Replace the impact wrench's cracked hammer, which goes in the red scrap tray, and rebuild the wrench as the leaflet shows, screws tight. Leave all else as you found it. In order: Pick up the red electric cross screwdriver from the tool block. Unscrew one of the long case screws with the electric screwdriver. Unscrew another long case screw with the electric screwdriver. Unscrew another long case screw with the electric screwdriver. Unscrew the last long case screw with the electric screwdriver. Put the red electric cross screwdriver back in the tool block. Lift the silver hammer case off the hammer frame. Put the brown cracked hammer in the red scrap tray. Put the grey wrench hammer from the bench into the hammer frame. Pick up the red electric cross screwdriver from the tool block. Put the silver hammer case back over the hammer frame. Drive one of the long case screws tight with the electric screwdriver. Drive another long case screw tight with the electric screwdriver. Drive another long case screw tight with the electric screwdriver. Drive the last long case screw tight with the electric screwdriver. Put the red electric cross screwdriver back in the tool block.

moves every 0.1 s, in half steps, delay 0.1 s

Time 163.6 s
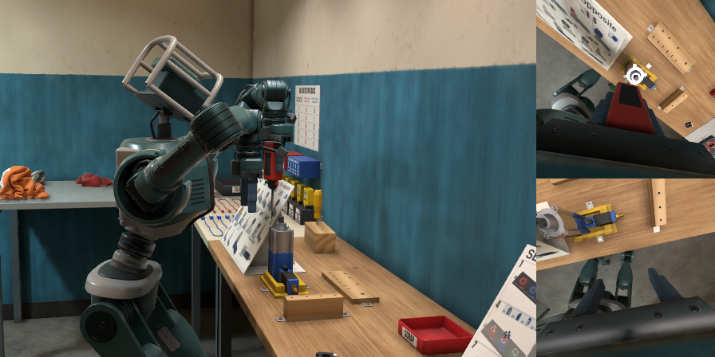C508 R485581642500600501524500403076e470525568 L501561690500600499565500424042e487514763

L496530499
L496540501
L498538500
L500524500
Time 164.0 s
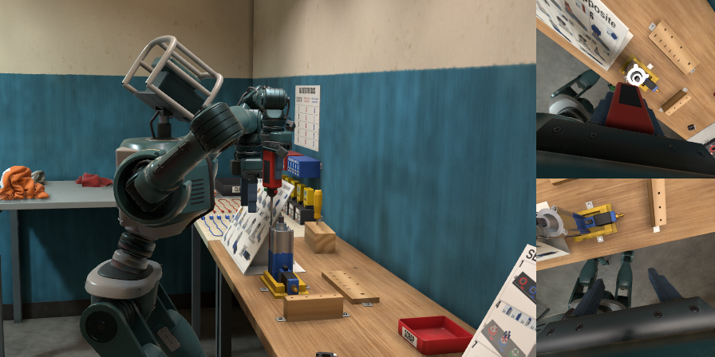C508 R484581642500600500524500403076e471525568 L500567690500600499565499424042e489516764

hold
hold
hold
hold
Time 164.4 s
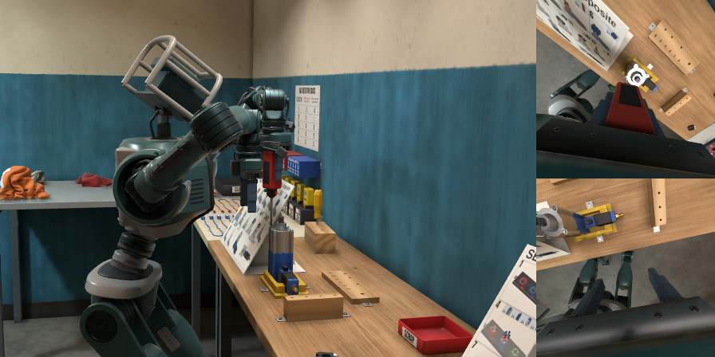C508 R484581642500600500524500403076e471525568 L500567690500600500565500424042e489516763

L502518500500500500500
Le500498500
hold
hold
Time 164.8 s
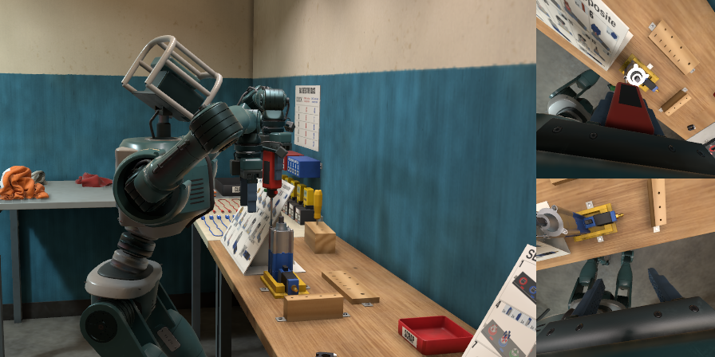C508 R484581642500600500524500403076e471525568 L500567690500600500565500424042e489515763

hold
hold
hold
hold
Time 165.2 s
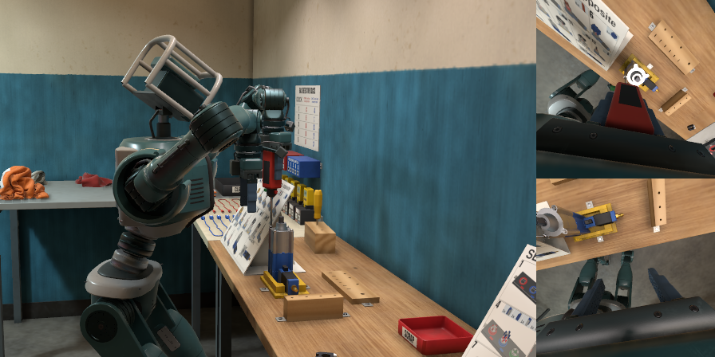C508 R484581642500600500524500403076e471525568 L500567690500600500565500424042e489515763

hold
L502520500
hold
hold
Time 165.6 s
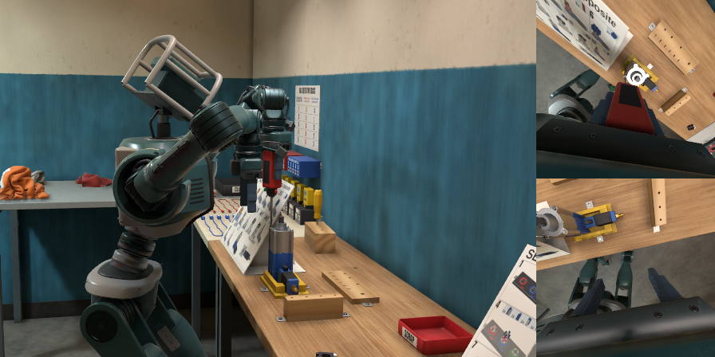C508 R484581642500600500524500403076e471525568 L500567690500600500565500424042e489515763

hold
hold
L502520502
hold
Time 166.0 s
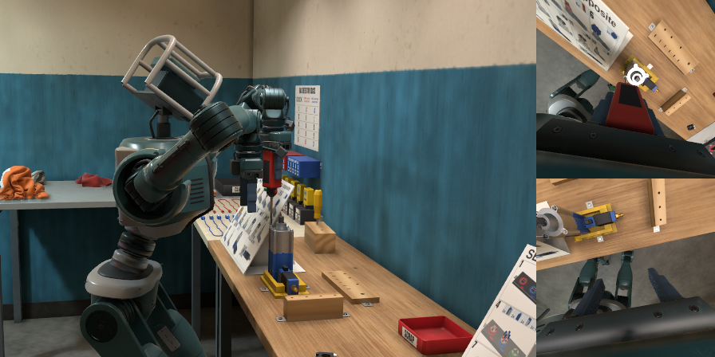C508 R484581642500600500524500403076e471525568 L500566690501600500565499424042e489515763

hold
hold
hold
hold
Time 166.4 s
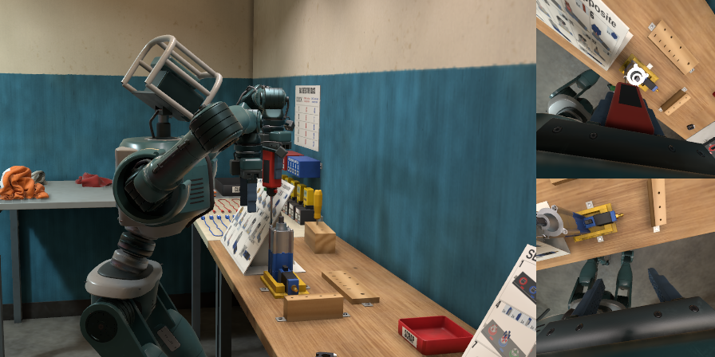C508 R484581642500600500524500403076e471525568 L500566690501600500565499424042e489515763

hold
hold
hold
hold
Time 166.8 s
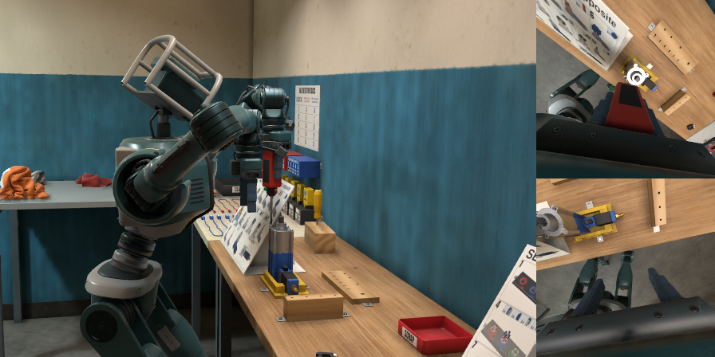C508 R484581642500600500524500403076e471525568 L500566689501600499565499424042e489515763

hold
hold
hold
L504494498
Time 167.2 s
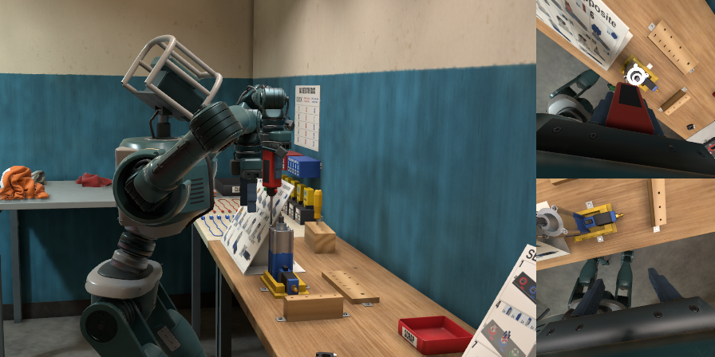C508 R484581642500600500524500403076e471525568 L500566689501600499565499424042e489515763

L504472487
L511468458
L512482434e512480434
L511508442e513490444
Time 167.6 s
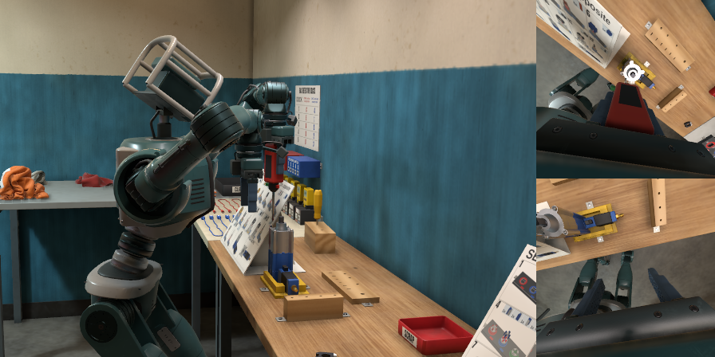C508 R485581642500600500524500403076e471525568 L503562680500600500565500424042e490513755

L508526469e510500470
L503536492
L500536498
L500522500
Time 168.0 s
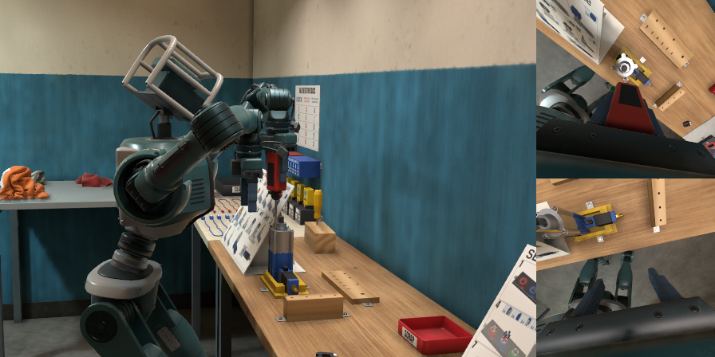C508 R484581642500600500524500403076e471525568 L503567678500600499565499424042e492514752

L502520500
hold
hold
hold
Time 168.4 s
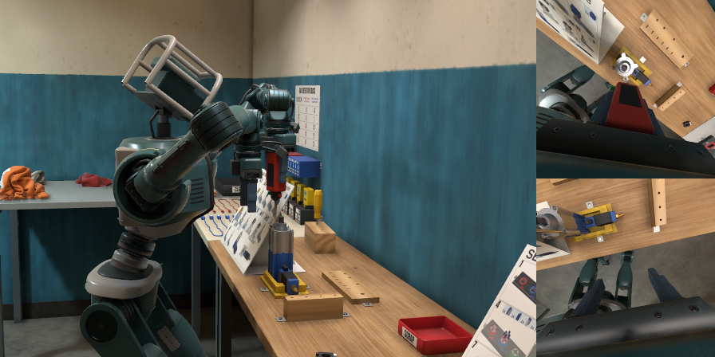C508 R484581642500600500524500403076e471525568 L503567678500600500565500424042e493514752

hold
hold
L502520502
hold
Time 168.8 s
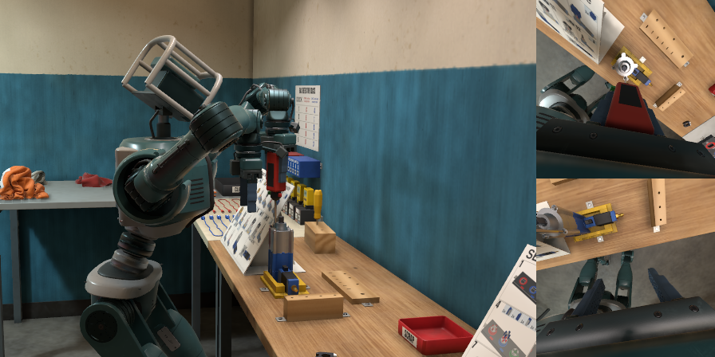C508 R484581642500600500524500403076e471525568 L503567678500600500565500424042e492514752

hold
L502520500
hold
hold
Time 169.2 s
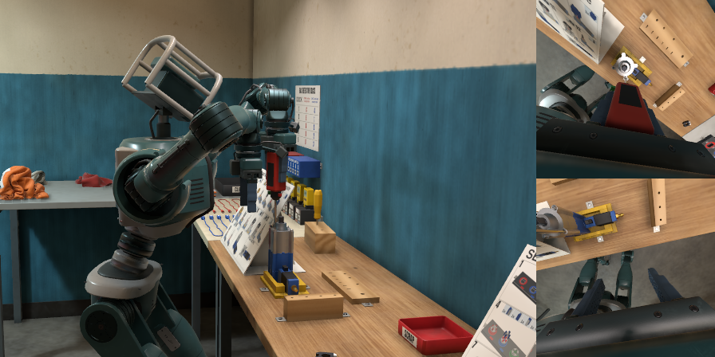C508 R484581642500600500524500403076e471525568 L503567678500600500565500424042e492514752

hold
hold
hold
hold
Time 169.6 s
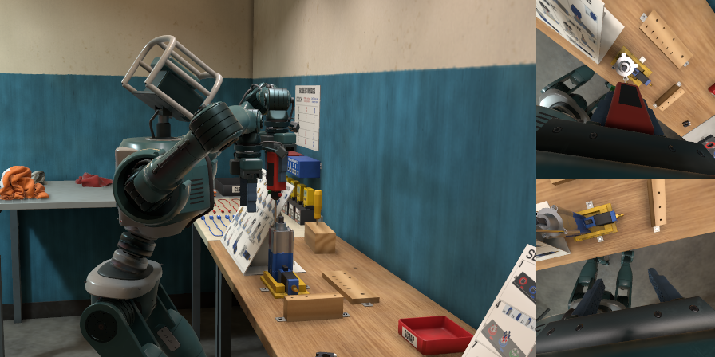C508 R484581642500600500524500403076e471525568 L503567678500600500565500424042e492514752

hold
L502522500
hold
L502522502
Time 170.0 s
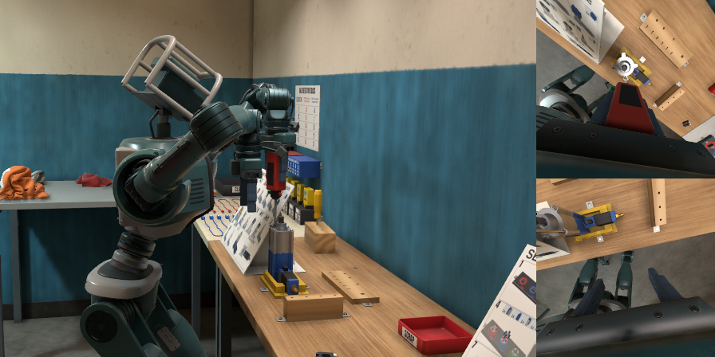C508 R484581642500600500524500403076e471525568 L503566678500600500565500424042e492513752

hold
hold
hold
hold
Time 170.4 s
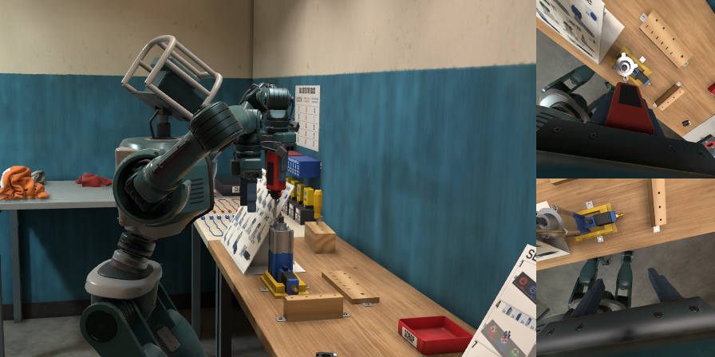C508 R484581642500600500524500403076e471525568 L503566678501600500565499424042e492513752

hold
hold
hold
hold
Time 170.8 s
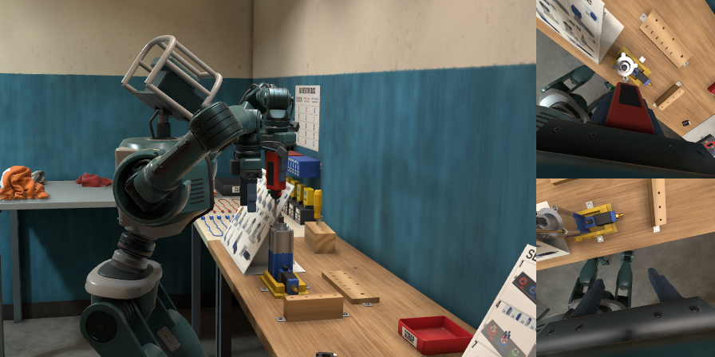C508 R484581642500600500524500403076e471525568 L503566678501600499565499424042e492513752

hold
hold
hold
L506496501
